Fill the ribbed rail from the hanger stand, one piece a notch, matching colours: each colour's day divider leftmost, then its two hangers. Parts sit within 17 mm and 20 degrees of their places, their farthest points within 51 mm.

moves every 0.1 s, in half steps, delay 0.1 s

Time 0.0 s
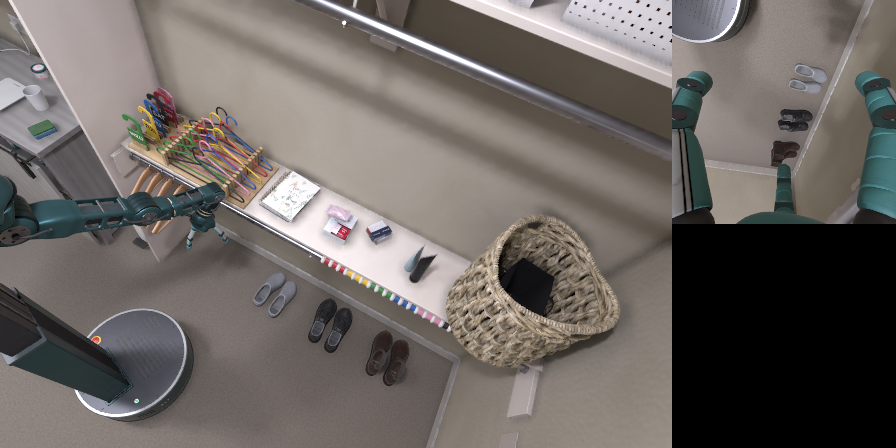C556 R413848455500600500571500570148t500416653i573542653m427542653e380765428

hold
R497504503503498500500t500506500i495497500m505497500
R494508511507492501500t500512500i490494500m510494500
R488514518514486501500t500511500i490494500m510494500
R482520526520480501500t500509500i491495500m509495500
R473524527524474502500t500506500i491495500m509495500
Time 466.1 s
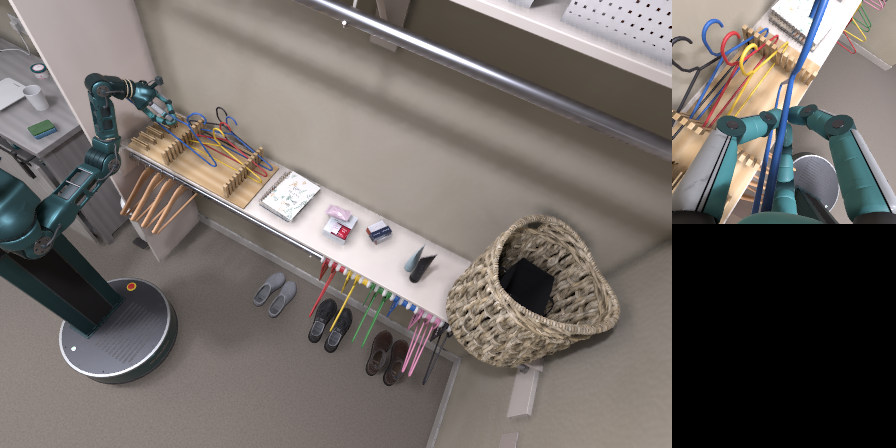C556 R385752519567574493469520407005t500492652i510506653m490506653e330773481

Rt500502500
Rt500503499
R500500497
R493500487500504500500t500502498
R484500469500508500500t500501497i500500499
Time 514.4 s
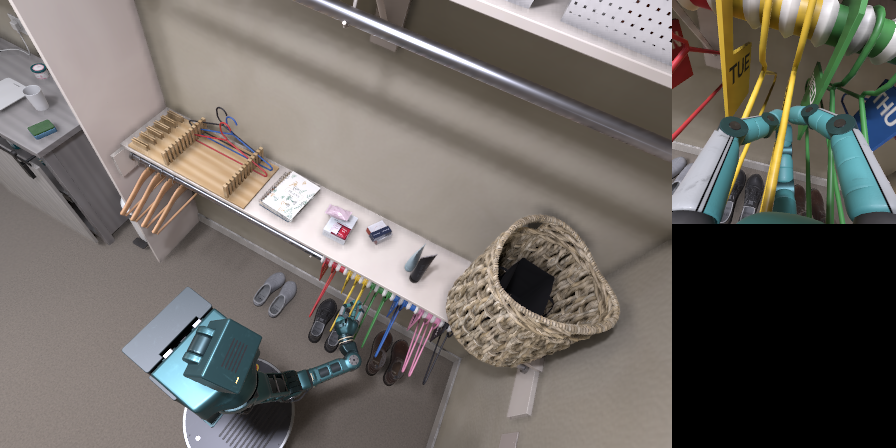C556 R572872396538516591587528459004t500494651i511506652m489506653e506854312

R500514500t500500501i500500501
Rt500503501
Rt500504501
Rt500501500
Rt500495500i503502500m496502500
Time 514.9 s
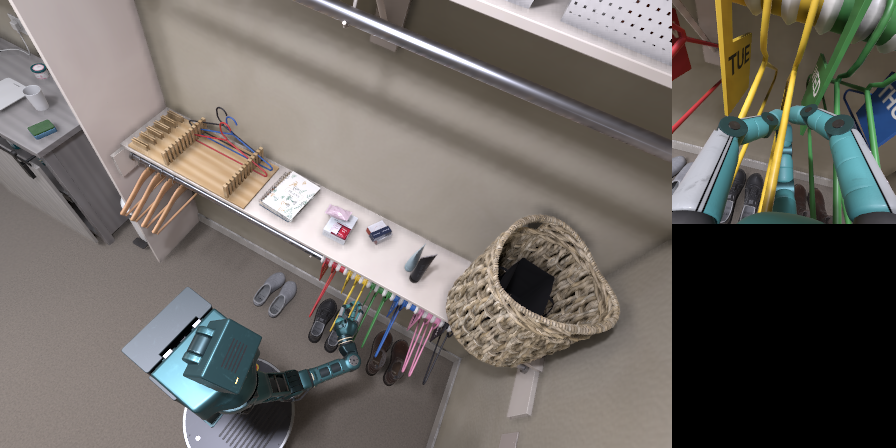C556 R572874397538516591587528459004t500494652i511506653m489506653e507854312

Ri504502500
Rt500495500i504502500m496502500
Rt500494499i504502499m496502499
Rt500493500i504502499m496502499
Rt500493501i504502499m496502499
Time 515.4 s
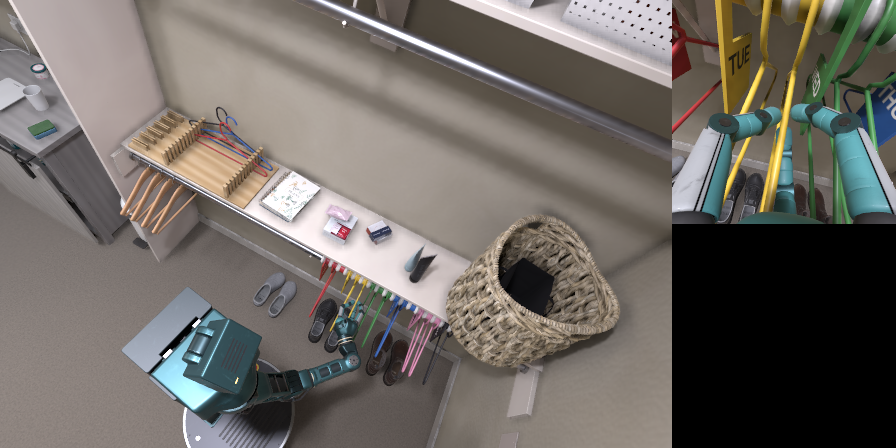C556 R572874397538516591587528459016t500487651i515509652m485509652e507854312

Ri505503500m494503500
Rt500497501i506503501m494504501
Ri505503501
Rm497502501
Ri502501500
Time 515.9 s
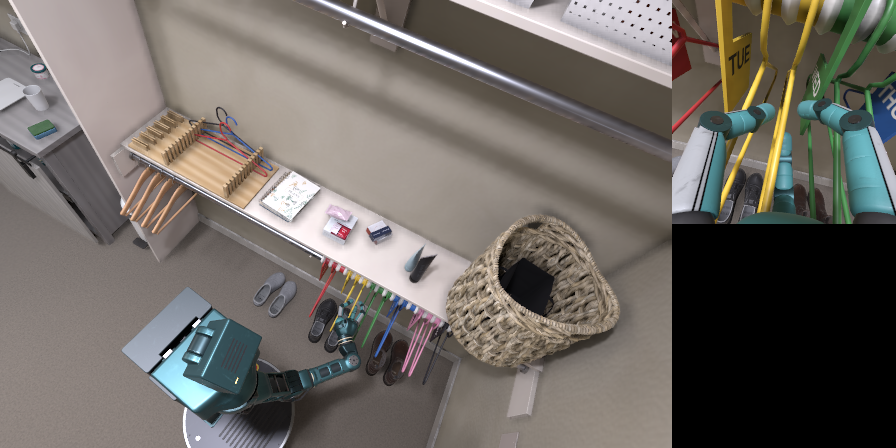C556 R572874397538516591587528459030t500481652i522512652m478513652e507854312

hold
hold
R494498485
R487496469
R479496455
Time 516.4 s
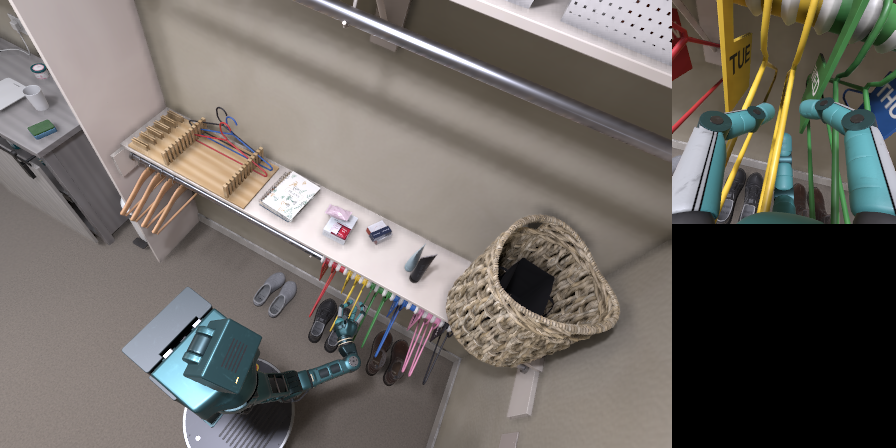C556 R572874396538516591587528459032t500480653i523513652m477513653e506854312

R474490446
R467480432
R462470423
R467458422497502503500
R481448431494506508500
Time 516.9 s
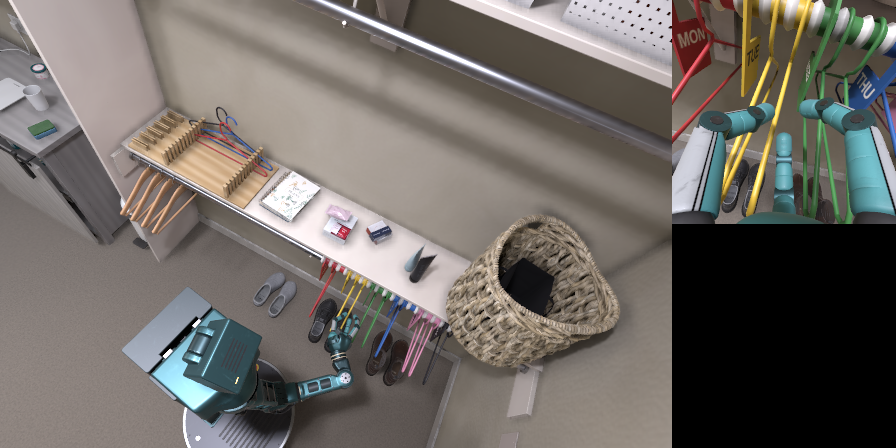C556 R564869378538517591586528459032t500480653i523514652m477513653e495860303

R507434449486510514500
R528424466481514521500
R540412473480518522500
R538412474480518525500
R534408474480520525500
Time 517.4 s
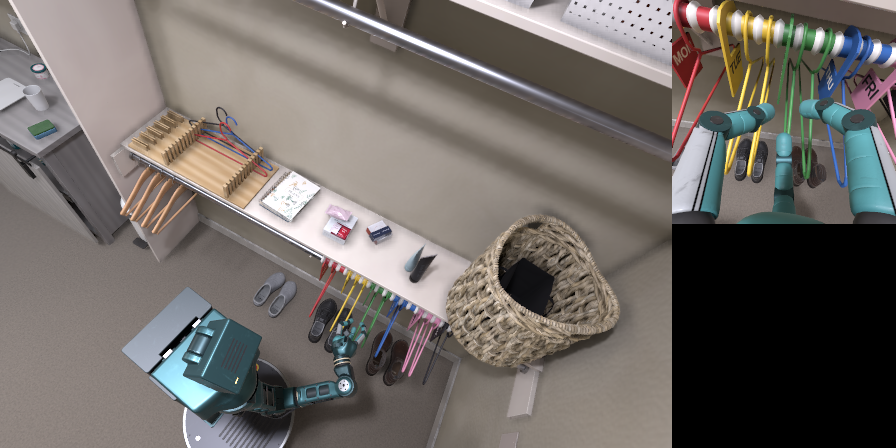C556 R567853367543533584578533447032t500480653i523514652m477513653e494860300

R527406473480520525500
R523402475481520523500
R518400478483520525500
R513404484483520525500
R509412492485520522500
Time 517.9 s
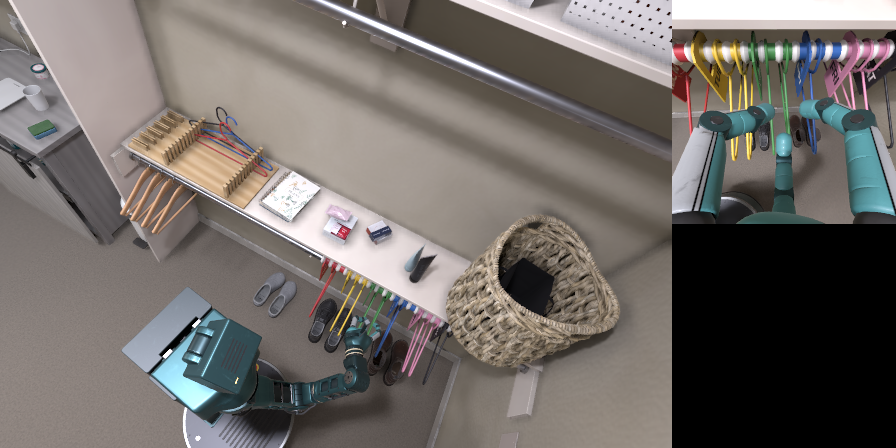C556 R575826360547559566557537427032t500480653i523514652m477513653e513851303

R505432497490516515500
R501456498494510511500
R500478497498506506500
hold
R500500500500500500500
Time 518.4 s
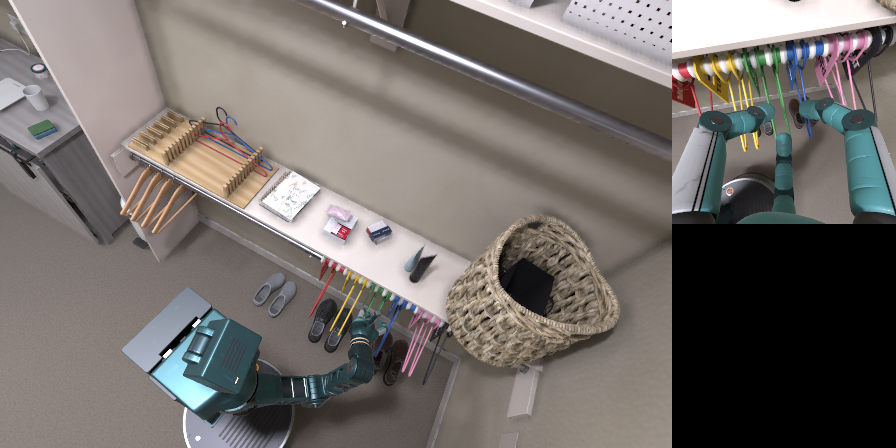C556 R576814359547568557545537419032t500480653i523514652m477513653e528840307

hold
hold
B497500500
B492500500
B486500500
B480500500
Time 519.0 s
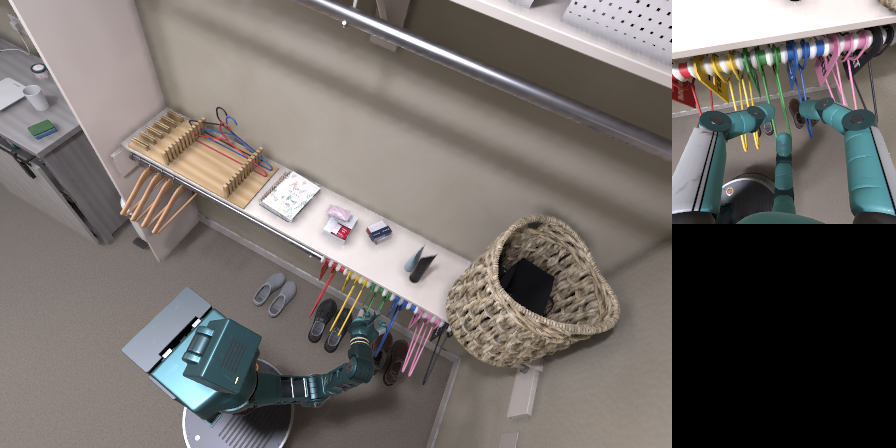C556 R575814359547568557545537419032t500480653i523514652m477513653e527840307

B475500500
B469500500
B464500500
B458500501
B454500501
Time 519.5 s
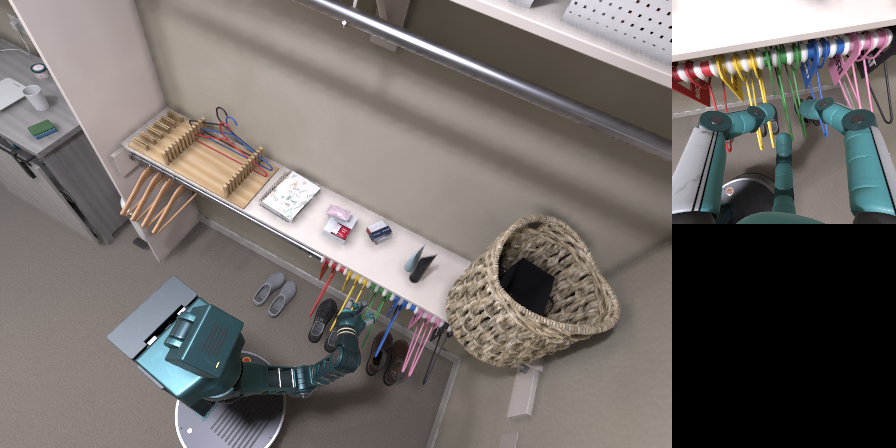C556 R565814366547568557545537419032t500480653i523514652m477513653e515840315

B449500500
B445500500
B440500500
B437500500
B433500500
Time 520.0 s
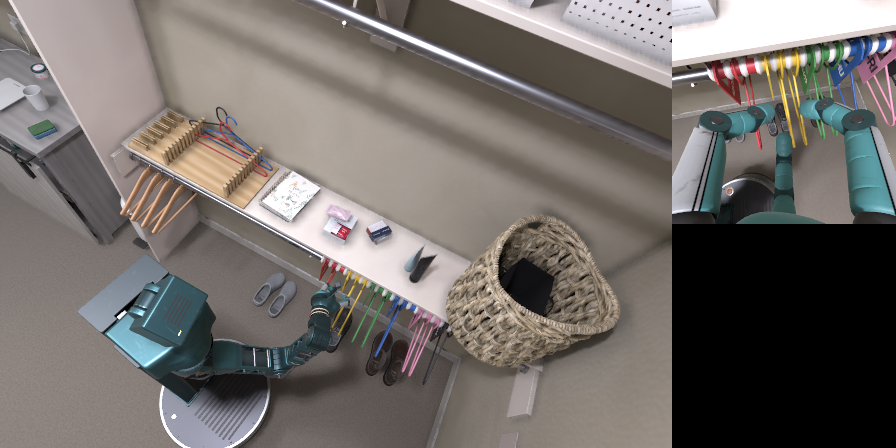C556 R542814383547568557545537419032t500480653i523514652m477513653e493840331

B430500500
B428500500
B426500500
B424500500
B423500500
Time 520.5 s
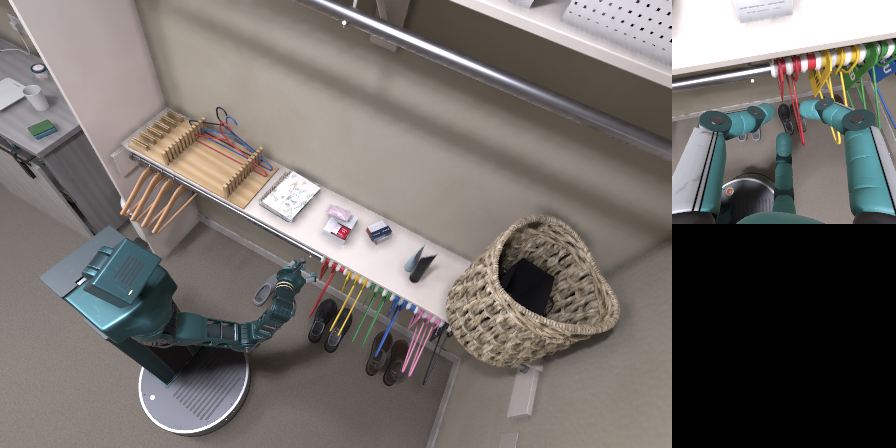C556 R515814401547568557545537419032t500480653i523514652m477513653e464840351

B422500500
B422500500
B422500500
B423500500
B424500500
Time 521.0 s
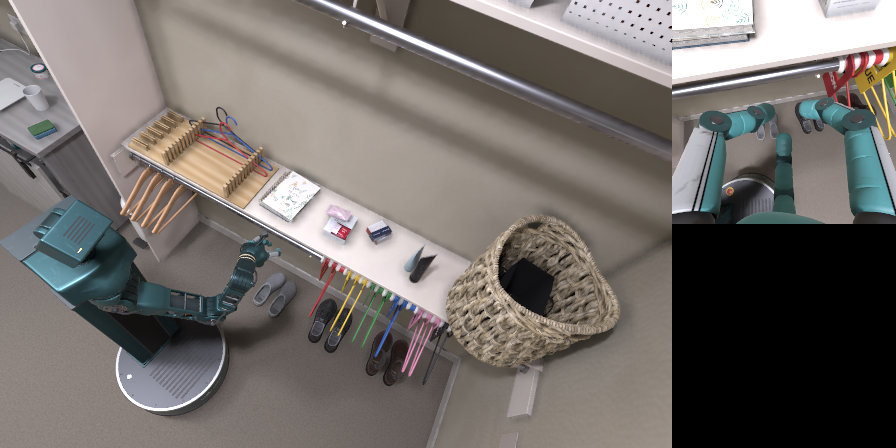C556 R479814427547568557545537419032t500480653i523514652m477513653e431840375

B424500500
B427500500
B429500500
B432500500
B435500500
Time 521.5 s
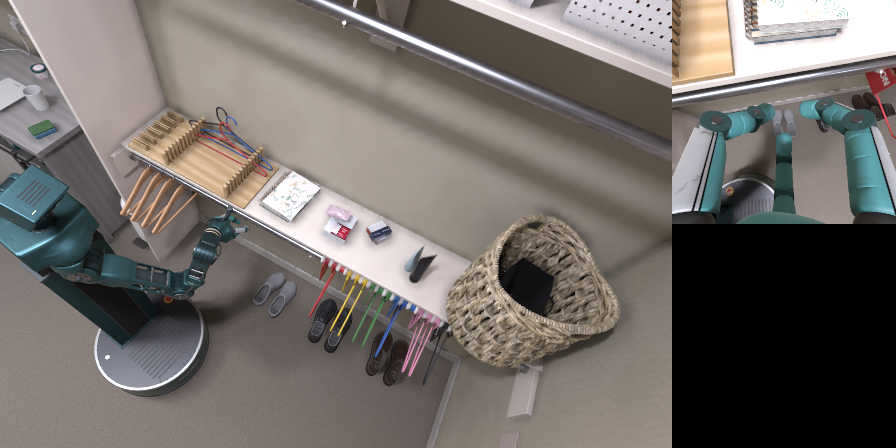C556 R447814449547568557545537419032t500480653i523514652m477513653e399840397

B438500500
B442500500
B446500500
B451500500
B456500500
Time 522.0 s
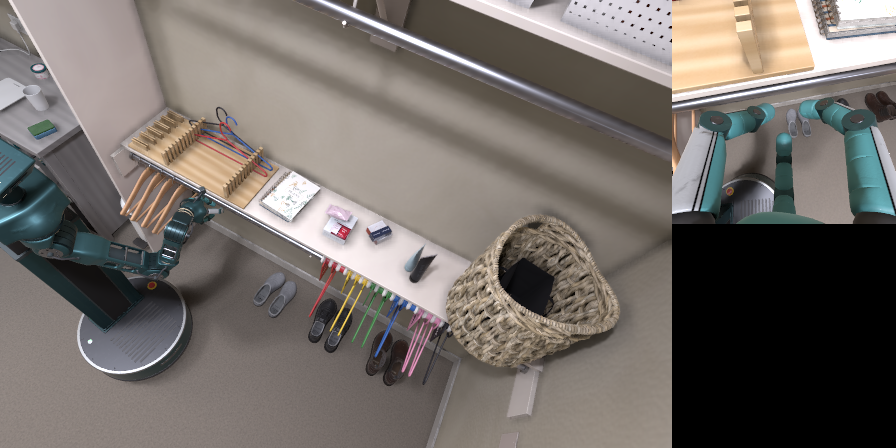C556 R423814465547568557545537419032t500480653i523514652m477513653e373840415

B460500500
B466500500
B471500500
B477500500
B482500500
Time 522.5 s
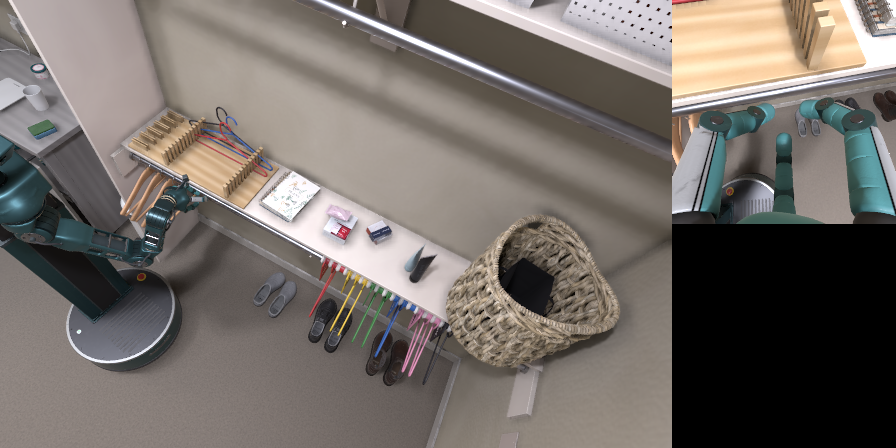C556 R405814478547568557545537419032t500480653i523514652m477513653e357840426

B488500500
hold
hold
hold
hold
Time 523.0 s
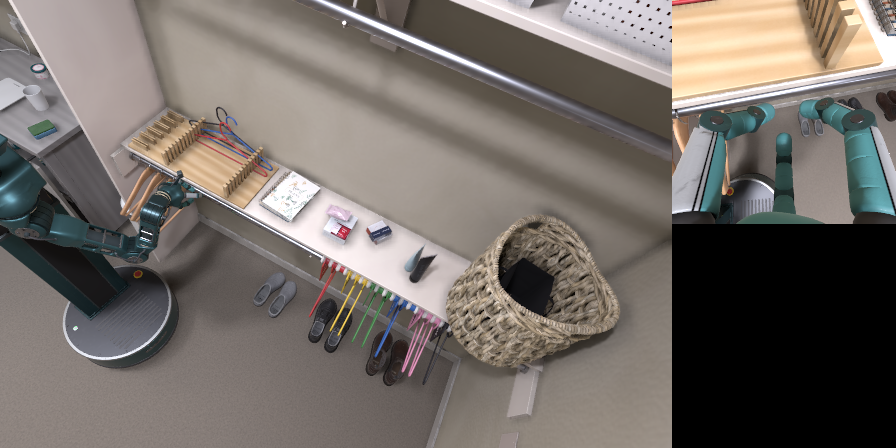C556 R401814481547568557545537419032t500480653i523514652m477513653e353840429

hold
hold
R500484510499504502500
R502466520497510503500
R504440537496516505500
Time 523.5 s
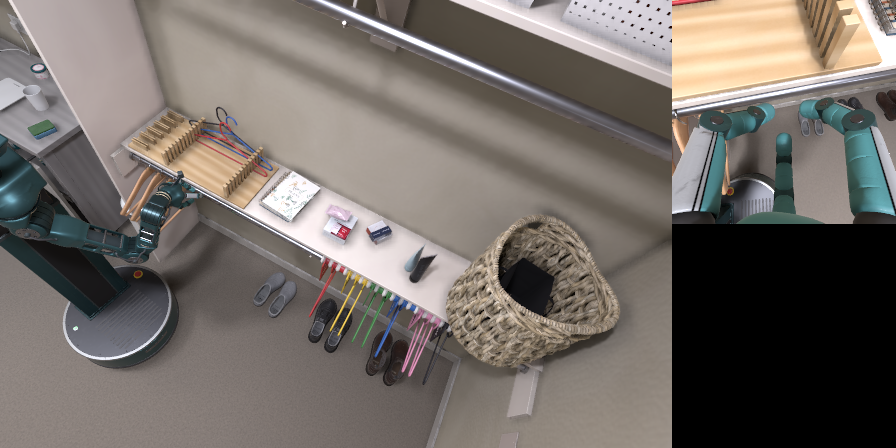C556 R401813481547568556544537418032t500480653i523514652m477513653e353839430

R503424551495522506500
R503420569495528509500
R503426582495530509500
R506436595495530509500
R507446600497530510500
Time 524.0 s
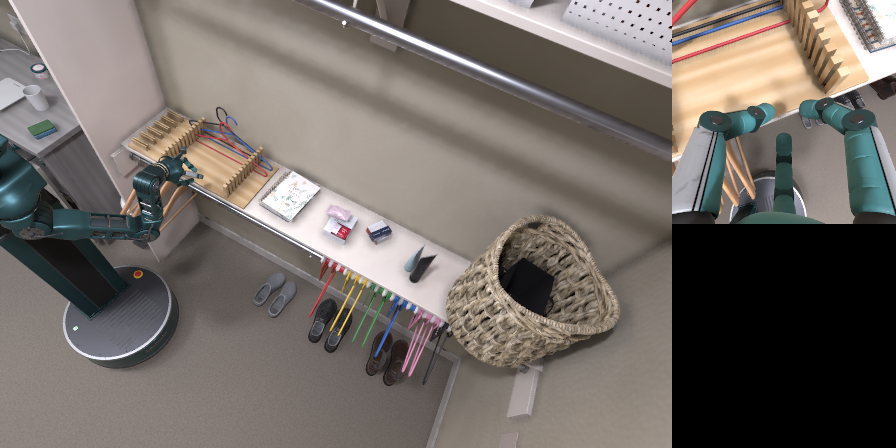C556 R402796496552574543524536410033t500480653i523514652m477513653e361823448

R504460606497530510500
R502470609495530509500
R501478614494530508500
R500484615492532507500
R497490616492532504500
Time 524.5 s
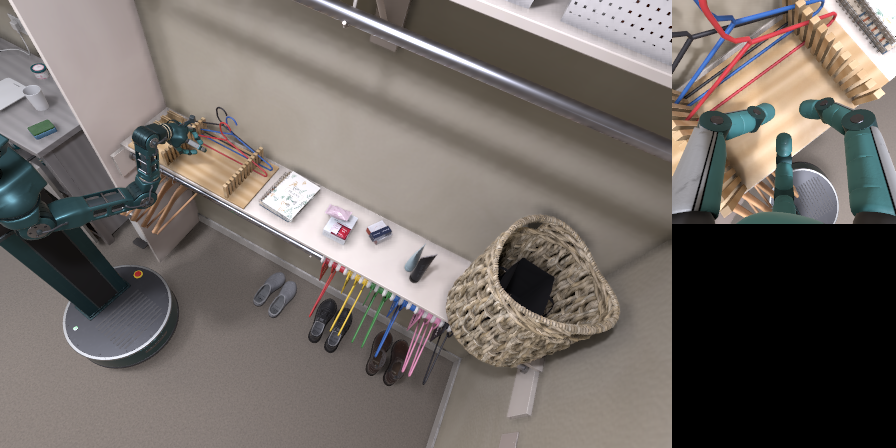C556 R403786523553581525496532405033t500480653i523514652m477513653e354806474

R494496613493532502500
R494506603493530499500
R498518586494524498500
R508528550497514497500
R517532517
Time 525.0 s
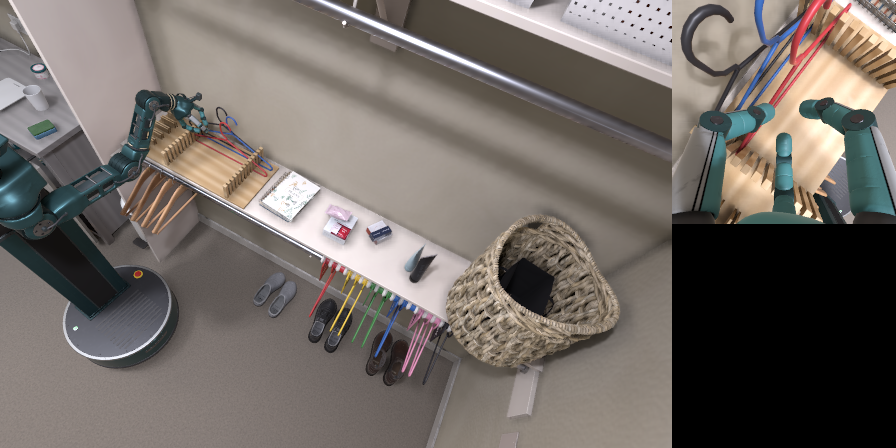C556 R402785547555584506471525408033t500480653i523514652m477513653e340789491

R516524500
R507512498
hold
hold
R507512498
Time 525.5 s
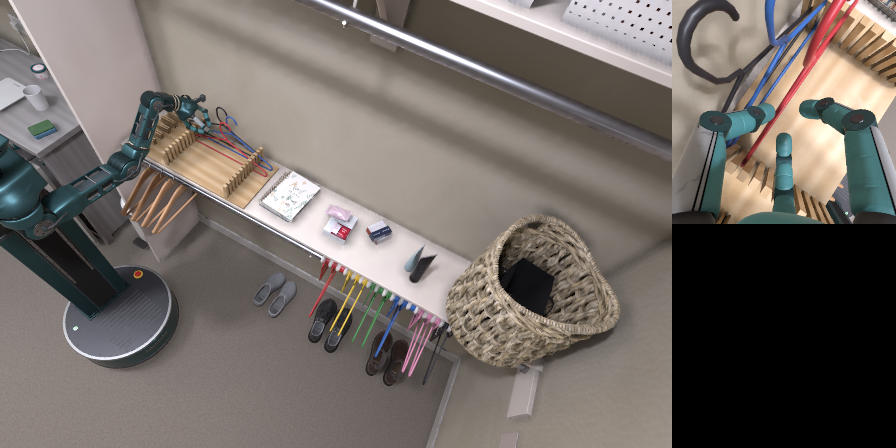C556 R404790551556583503468525409033t500480653i523514652m477513653e340790491

R515526494
R523540490501500498500
R525546492
R522544495501500498500
R520536498
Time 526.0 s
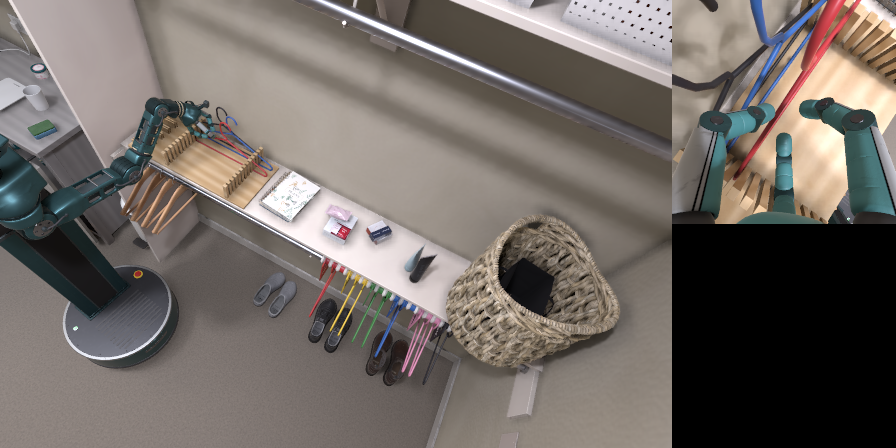C556 R407796550556583504468526409033t500480653i523514652m477513653e341796489

R518530499
R518524499
R516520503
R513516503
R507510503
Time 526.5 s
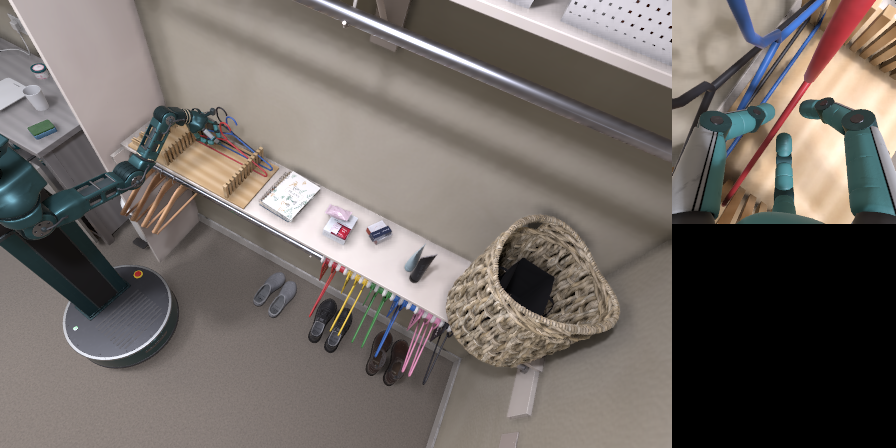C556 R413805550556582504468526409033t500480653i523514652m477513653e343799487

hold
hold
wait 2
Rt500505501i496498501m504498501
Rt500506501
Rt500506501i496498501m504498501
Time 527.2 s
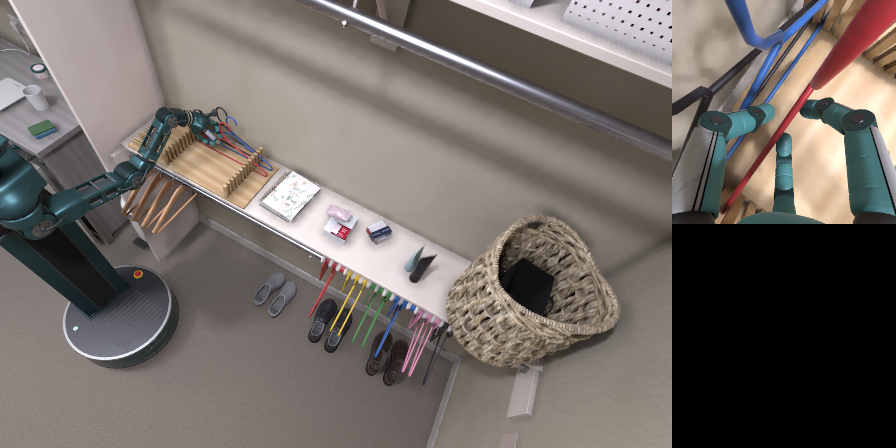C556 R414806550557582504468526409031t500481653i523513653m477513653e343799487

Rt500509499i496498501m504498501
Rt500508498i496498500m505497500
Ri495497500m505497500
Ri494497499m506496499
Ri494496499m506497499
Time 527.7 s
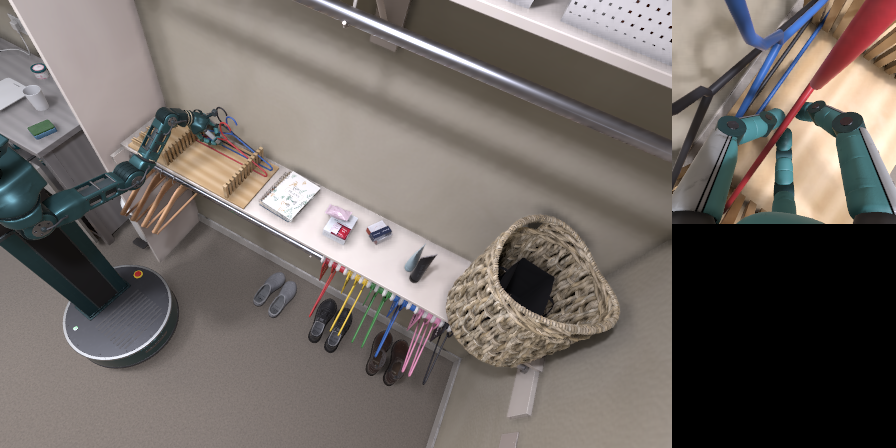C556 R414806550557582504468526409014t500493652i517510654m484509654e343799487

hold
Rm502499499
hold
hold
R500486500
R498470499
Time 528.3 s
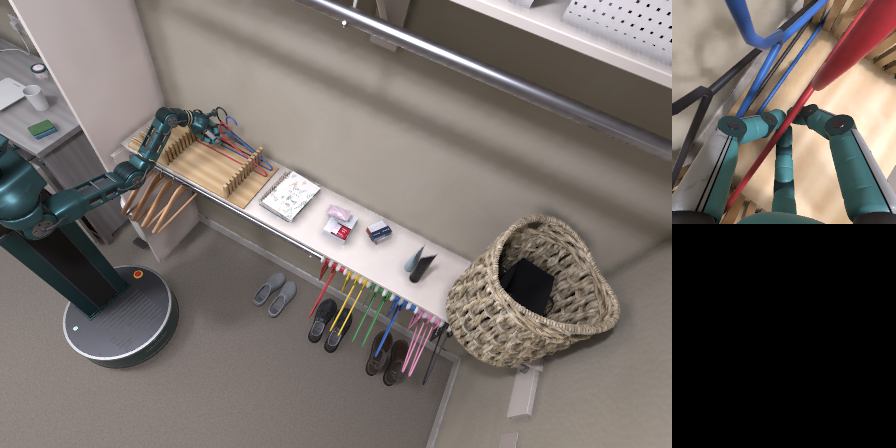C556 R414806550557582504468526409004t500493652i511506653m489506653e343799487

R497454500
R494444501500500497500i499500499
R492434504498500496500
R486426504498500496500
R480418502497502495500i499499499
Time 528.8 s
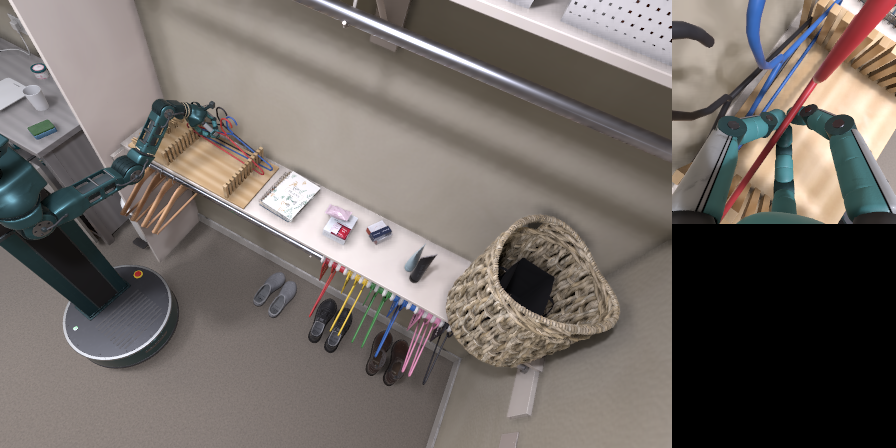C556 R413795551558582504469526409004t500493652i510506652m489506653e343791488

R475416496495502493500
R470412489495502493500t500501499
R467412484494502495500
R463414476492502494500i500500501
R461418469492502494500i501500502
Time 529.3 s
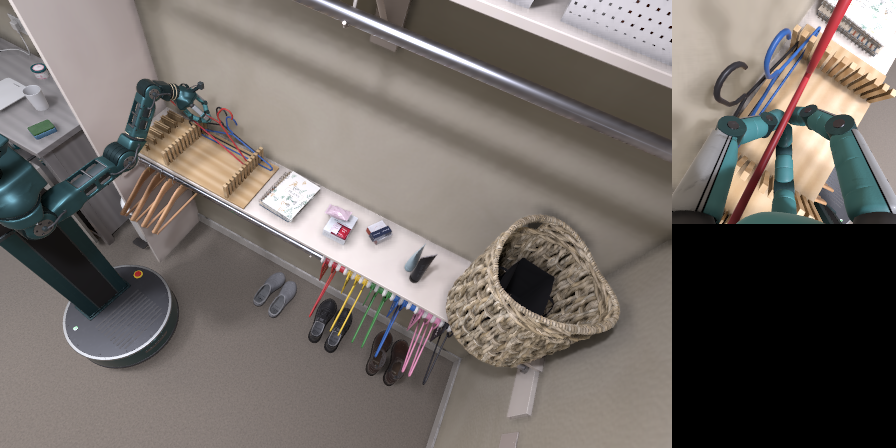C556 R407773549562579500469524408004t500494651i510506652m489506653e340777492

R456426462493502492500
R458432456493502492500t500500501
R464448461492502494500
R475462470i500500499
R487480484497502497500
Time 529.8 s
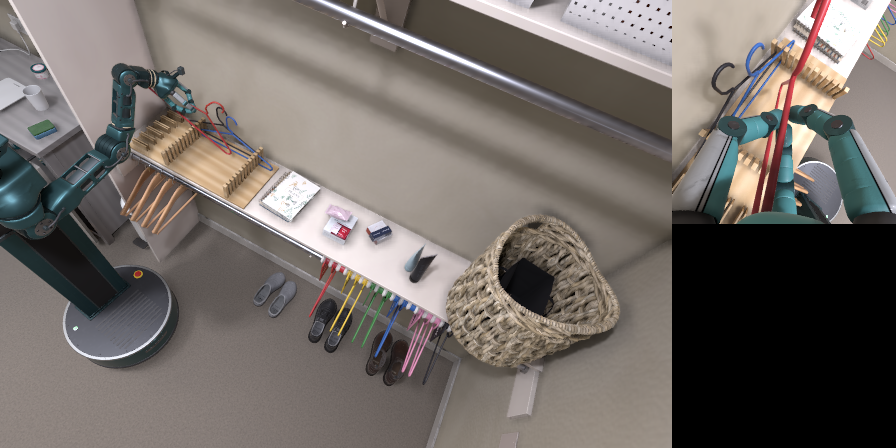C556 R397756540566575495469521407005t500493652i511506654m489506653e335770494

Ri501501499
Rt500499499i501501499
Ri500500499
Rt500499499
Rt500500499i499499500
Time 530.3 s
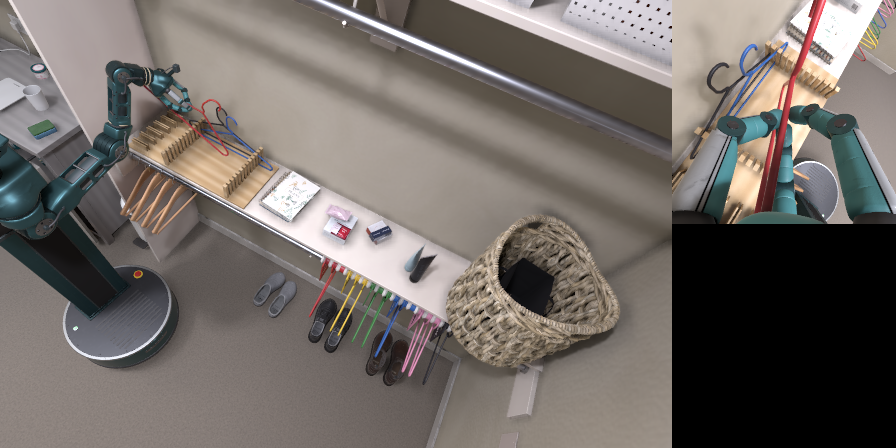C556 R395752538567574493469520407006t500493652i512507652m489506653e334769494

Rt500501499
Rt500502500
R503494490t500503500
R508486473498500499500t500506499i499499500
R516474449497500495500t500505500i498499500
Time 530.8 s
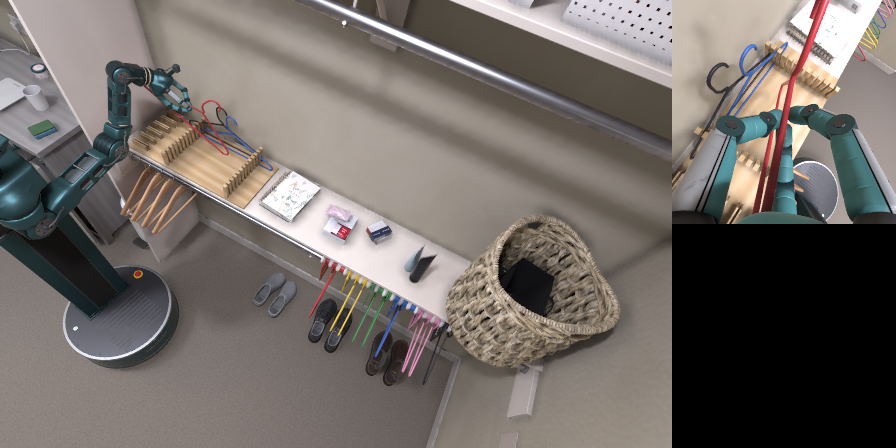C556 R395752538567574493469520407005t500493651i511506653m489506653e335769494

R522464425496500492500i497498500
R531466410498500490500t500501500i496498499
R542478406499498489500t500499499i495497498
R552498406502496488500t500497498i495497497
R558510406503496487500t500497498i496498497
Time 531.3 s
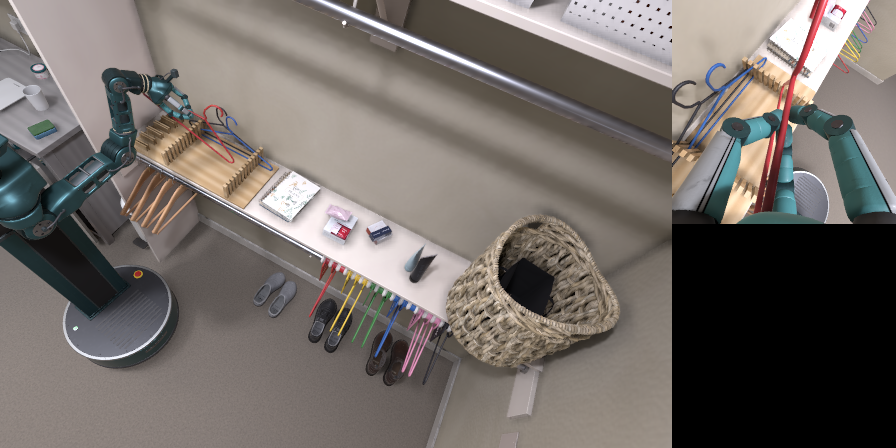C556 R402745519573568492471520407004t500495652i510506653m489506653e343771489

R558520403504496485500t500500499i501501500
R552522400504496485500t500501501
R546524398504494485500t500503501
R541526397504492485500t500504501i502501501
R536530395504492485500i502501500
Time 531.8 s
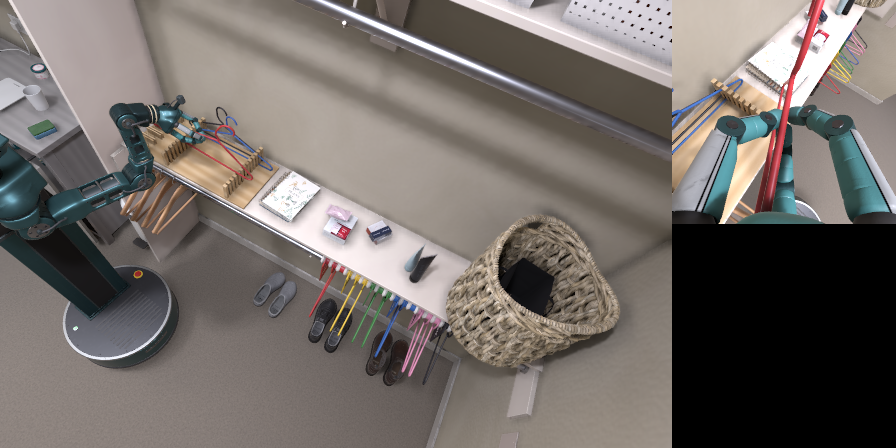C556 R416749494581558498478527406004t500493652i510506653m489506653e360786474

R528534394503492487500t500503499
R518538394502490488500t500501498
R507542395500488490500t500497498i499499499
R496548397499486494500i498499499
R486552399497486497500t500496498i497498499
